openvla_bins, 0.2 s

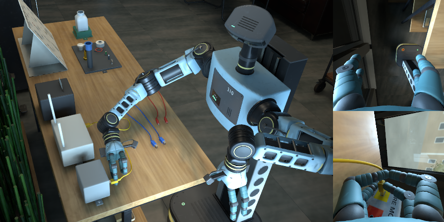R -160 234 1221, 28 85 -45, 16 -50 -85, 0, tips 19 -5 109, 19 7 109, -19 -5 122, -19 -27 131. L 174 247 1014, -7 77 64, -42 -60 68, 112, tips 19 66 131, 19 -66 131, -19 -66 131, -19 66 131. Base. Camera 1863, 7 -77 -64

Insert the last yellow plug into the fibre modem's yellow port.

126 128 127 129 132 130 0 128 128 128 128 128 128 128 128 128 128 128 128 128 128 128 128 128 128 255 128 128 128 128 128 128 128 128 128 128 128 128 128 128 128
